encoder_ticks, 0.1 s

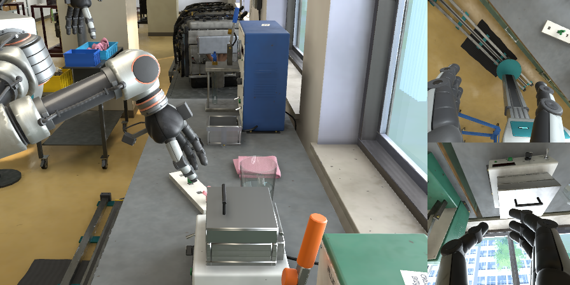R joints 107 135 -88 122 -105 83 117, 239 -660 345, 36 -31 -88, 66 75 0, 36, tips 0 -28 145, 23 26 146, 0 26 146, -23 26 147. L joints 125 47 -100 106 -63 99 -31, 435 214 515, 0 0 -100, 0 -100 0, 126, tips 0 76 145, 23 -74 147, 0 -74 147, -23 -74 147. Torso joints 812. Base. Camera -274 -1325 735, 61 70 -37, 76 -65 0
3260,3584,1051,3441,852,2993,3377,36,0,-28,145,23,26,146,0,26,146,-23,26,147,3468,2582,912,3256,1332,3170,1699,126,0,76,145,23,-74,147,0,-74,147,-23,-74,147,812,0,0,2048

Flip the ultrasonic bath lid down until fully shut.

done
